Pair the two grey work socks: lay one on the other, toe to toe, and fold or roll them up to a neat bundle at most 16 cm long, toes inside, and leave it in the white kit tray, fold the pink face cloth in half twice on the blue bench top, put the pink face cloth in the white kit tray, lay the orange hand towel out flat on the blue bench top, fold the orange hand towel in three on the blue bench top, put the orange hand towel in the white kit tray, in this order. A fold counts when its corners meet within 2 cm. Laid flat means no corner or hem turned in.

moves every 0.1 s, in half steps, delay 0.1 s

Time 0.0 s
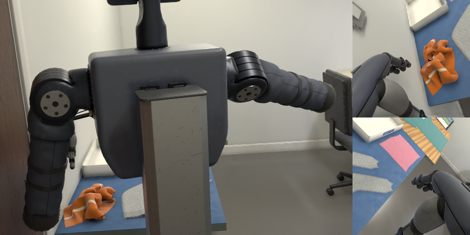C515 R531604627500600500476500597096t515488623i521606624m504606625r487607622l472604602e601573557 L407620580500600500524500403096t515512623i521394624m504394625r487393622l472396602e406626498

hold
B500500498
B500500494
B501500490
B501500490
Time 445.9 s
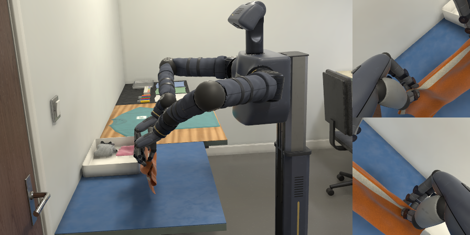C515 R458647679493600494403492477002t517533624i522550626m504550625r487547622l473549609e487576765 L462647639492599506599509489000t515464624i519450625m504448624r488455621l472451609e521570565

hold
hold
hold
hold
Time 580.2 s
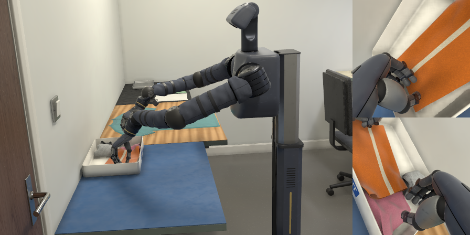C515 R434662780492599508417498445021t515529625i521565625m504565625r488566622l472568609e525605830 L430676715507598480599490488021t515471624i521435625m504434625r487434622l472433609e495612653

R513512454519524488500 L524500498499500513500e502504476
R512514456515520490500 L522504499499500509500
R511516462513516494500 L516506500500500504500
R509516468509512496500 L513508501
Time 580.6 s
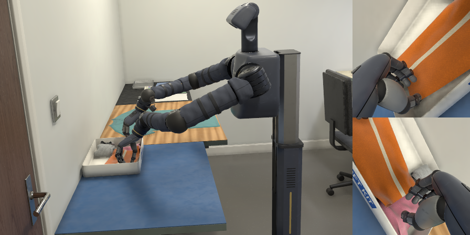C515 R437665771503598521409511460021t515529625i521565625m504565625r488566622l472568609e518607823 L435676714498598479599500487022t515472624i521434625m504435625r487434622l472432609e496613649

R507510481505508499500 L507506500
hold
R500500500500500500500
R500500500 L502498501
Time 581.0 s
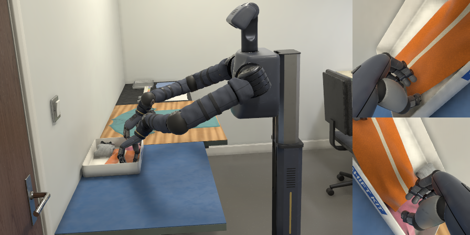C515 R439666768505597524407514465021t515529625i521565625m504565625r488566622l472568609e516608820 L436677714498598479599500487022t515472624i521434625m504435625r487434622l472432609e496614649

hold
hold
R500504500501500498500 L498502499
R501508503500502496500 L500504500502500501500
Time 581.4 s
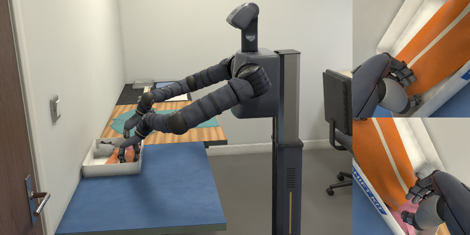C515 R439666768505597524407514465021t515529625i521565625m504565625r488566622l472568609e516608820 L436677714498598479599500487022t515472624i521434625m504435625r487434622l472432609e496614649

R501510503500504496500 L502504501
R501510503502504497500 L500504500502500501500
R501512503502502497500 L498504499502500501500
R500512504501502494500 L501504498502500501500
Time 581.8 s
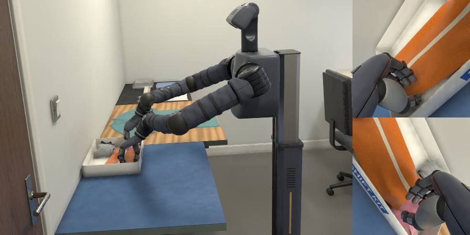C515 R439669768509596525407517468021t515529625i521565625m504565625r488566622l472568609e515609819 L436678715497598480599501487022t515472624i521434625m504435625r487434622l472432609e496614649

R500510504501502494500 L501504498502500501500
R501508503502502497500 L500504500502500501500
R501510503502504497500 L500504500502500501500
R499512502502504497500 L500504500502500501500
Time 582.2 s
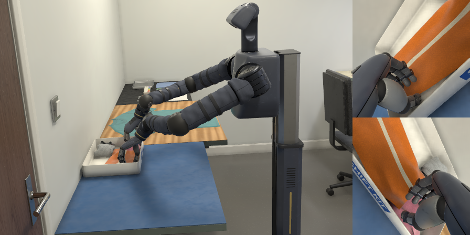C515 R439671769512596526407520469021t515529625i521565625m504565625r488566622l472568609e515609818 L436679715496598482599501487022t515472624i521434625m504435625r487434622l472432609e497615648

R500510500502502497500 L500504500
R500510500502502497500 L500504500502500501500
R498510499 L500504500
R500510496 L501504498
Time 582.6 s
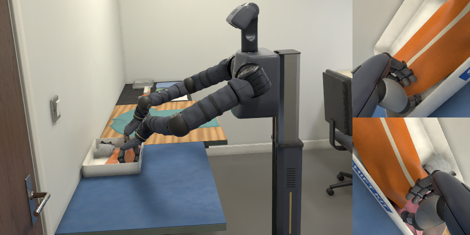C515 R439674770516595527407524472021t515529625i521565625m504565625r488566622l472568609e514610816 L436680715495598483599502487022t515472624i521434625m504435625r487434622l472432609e497616648

R501510494 L501504498
R500510493 L500504500
R500508493 L500504500
R501508494 L500504500
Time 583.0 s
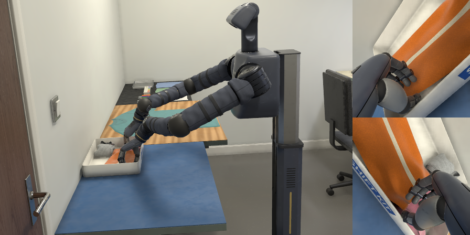C515 R439676768516595527407524472021t515529625i521565625m504565625r488566622l472568609e513611815 L436681715496598483599502487022t515472624i521434625m504435625r487434622l472432609e497616648

R501510494t501499500 L500504500
R501510494
hold
Rt501498500 L500500500
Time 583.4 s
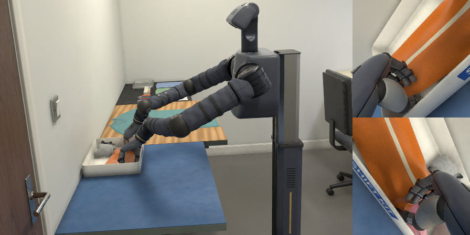C515 R439677767516595527407524472021t515529624i521565625m504565625r488566622l472568609e513612814 L436682715496598483599502487022t515472624i521434625m504435625r487434622l472432609e497616648

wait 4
Rt501498500
L500502500
hold
L502504501
hold
L501504498
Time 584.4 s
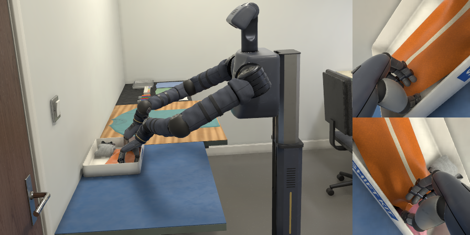C515 R439677767516595527407524472021t515529624i521565625m504565625r488566622l472568609e513612814 L436682715495598483599503487022t515472624i521435625m504435625r487434622l472432609e497617648

hold
Rt500498501
Li501499501
Rt500500501i500498500m500497500r500496500l500497500 Lt500497500i500501501m500503500r500503500l500503500
Rt500505500i500496500m500495500r500494500l500495500 L500504500t500495500i500504501m500505500r500505500l500505500
R500498500t500506500i500496500m500495500r500494499l500495500 L497506501i500505500m500505500r500505500l500505500
Rt500507500i500495500m500495500r500494499l500494500 L495506501t500496500i500506500m500506500r500505500l500505500
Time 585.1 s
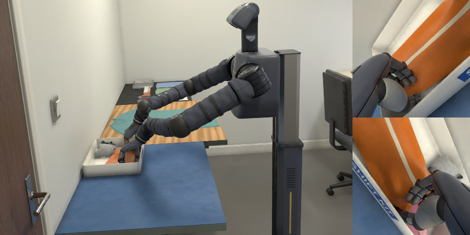C515 R439677767516595527407524472017t515530625i521562625m504562625r488561622l472564609e513612814 L435682715495598483599503487016t515468624i521437626m504438626r487437622l472436609e497617649

R497498501t500506500i500495500m500495500r500494500l500495500 L494506499t500496500i500507500m500506500r500505500l500505500
Rt500506500i500495500m500495500l500494500 L496506500i500506500m500506500r500505500l500505500
R498498499t500506500i500495500m500494500r500495500l500494500 L496506500t500496500i500506500m500506500r500505500l500506500
Rt500506500i500495500m500494500r500494500l500494500 L496506500t500496500i500507499m500506499r500506500l500506500
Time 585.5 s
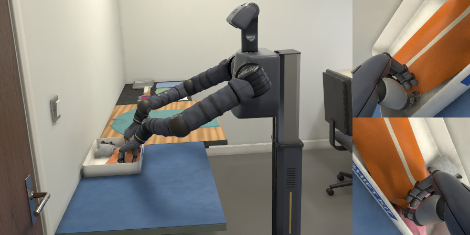C515 R439677767516595527407524472004t515537625i521557625m504556626r488555622l472558609e513612814 L434682715495598483599503487005t515465624i521444626m504445626r487443622l472442609e497616649

R498498499t500508500i500494500m500494500l501494500 L495506501t500495500i500507499m500506500r500506500l500506500
Rt500508499i500493499m500494499r500495500l501494500 L496506500t500494500i500507499m500506500r500506500l500506500
Ri500492498m500495499r500496500 Lt500492499r500505500
Rt501510497i499494498m500498499 Lt501491499
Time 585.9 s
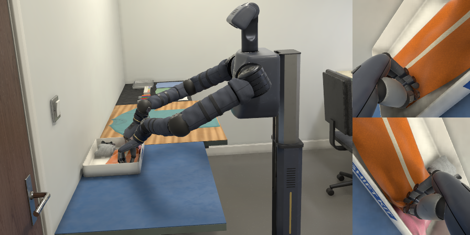C515 R438676767516595527407524472000t514541626i522555627m504549626r488549622l472550610e513612814 L433682715495598483599503487000t514463626i521450626m504452626r487450622l472449610e497616650

Rt502518494i499490496m501497498 Lt501490499
Rt503525491i498487495m501496497 Lt502490497i500503499m500502499
Rt503527490i498485494m501495497 Lt502483493i499507497m501505497
Rt503525490 Lt503474490i499511495m501507496
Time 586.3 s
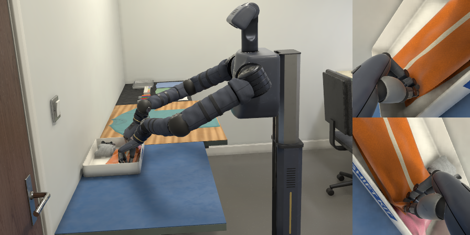C515 R439676767516595527407524472000t514544625i522555627m504549625r488547622l473549609e513612814 L433682715495598483599503487000t514460626i521452625m504453626r487453622l472451609e497616650

hold
hold
hold
hold
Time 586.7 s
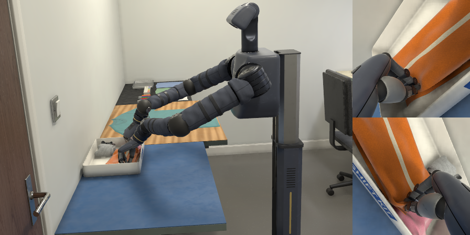C515 R438676767516595527407524472000t514545625i521556627m504549625r488547622l473549609e513612814 L433682715495598483599503487000t513456625i523453624m504452626r487453622l472451609e497616650

hold
hold
R497494501496504502500 L500496500500500500500
R497488501494508506500 L497488501
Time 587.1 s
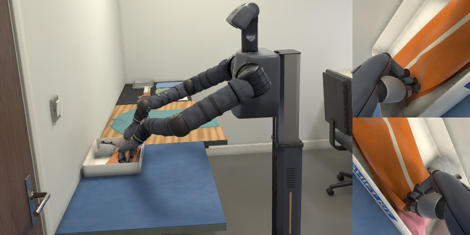C515 R438676767516595526407523473000t514545625i521556627m504549625r488547622l473549609e513612814 L433682715495598483599503487000t513455624i523453624m504451626r487453622l472451609e497616650

R496486502495510509500 L493480500501500503500
R495484501494512510500 L493476500502500504500
R492482502493512512500 L491476499503500502500
R492480502492514514500 L489474498503500502500
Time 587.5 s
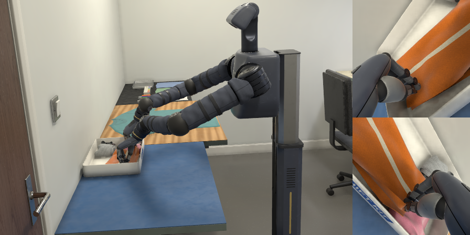C515 R437673767510598520403514480000t514545625i521556627m504549625r488547622l473549609e515612817 L431677715493599485599505487000t513454624i523453624m504451627r487453622l472451609e496614649

R492482502492514514500 L488474500503500502500
R494486503492510509500 L490478501503500502500t502503500i498496501m500499499r500496500l501497500
R496490502494506506500 L496488500
Lr500497500
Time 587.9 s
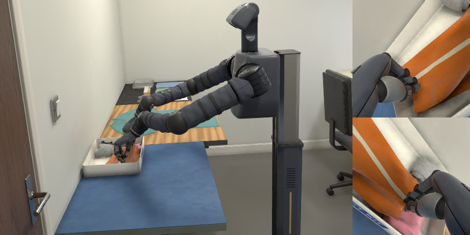C515 R435669767504599514401506487000t514545625i521556627m504549625r488547622l473549609e517612819 L429672715492599487599506487000t513457624i522451625m504450626r487450622l473449609e496613648

Lt502497499i499501500m500501499
Lt502497499i500501500
L500500500
Lt502499499i500500499m500500499
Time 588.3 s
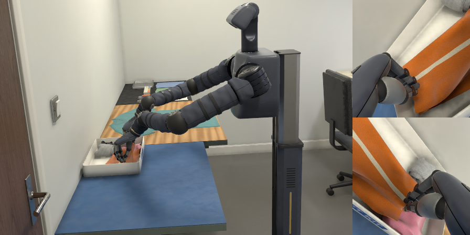C515 R435669767504599514401505487000t514545625i521556627m504549625r488547622l473549609e517612819 L429672715492599487599506487000t513457624i522450626m503450626r487449622l473448609e496613648

hold
hold
hold
Lt502497499m501501500
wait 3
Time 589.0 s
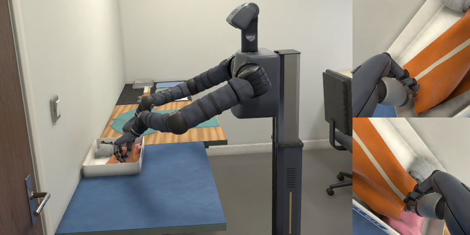C515 R435669767504599514401505487000t514545625i521556627m504549625r488547622l473549609e517612819 L429672715492599487599506487000t512459624i521452625m504449625r487449622l473448609e496613648

Lt501497499i501498501
hold
hold
Lt501497499i500499500
hold
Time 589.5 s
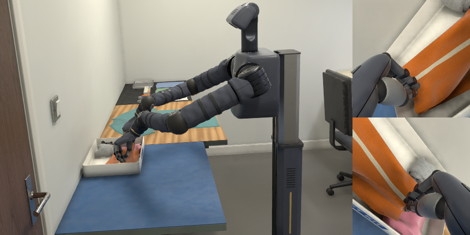C515 R435669767504599514401505487000t514545625i521556627m504549625r488547622l473549609e517612819 L429672715492599487599506487000t513458624i522450626m504449625r487449622l473448609e496613648

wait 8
Lt501497499i501497501
hold
Li501497500
hold
